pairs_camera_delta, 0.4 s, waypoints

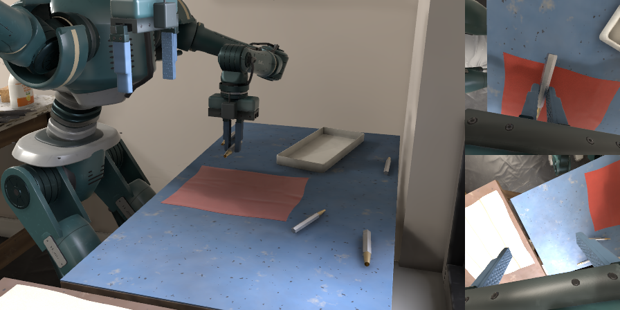R -130 -119 858, -1 95 32, 44 -28 85, 110. L 1 -21 1328, -2 95 31, 95 11 -28, 14. Base. Camera 475, 1 -95 -32

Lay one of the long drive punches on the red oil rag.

R: position x=+0 y=+0 z=+0 rotation rx=+0.1 ry=+0.0 rz=+0.0 | L: position x=-25 y=+40 z=-73 rotation rx=+0.1 ry=-0.9 rz=-1.5 grip=-14 | base forward=-1 left=+0 turn_left=+0.0
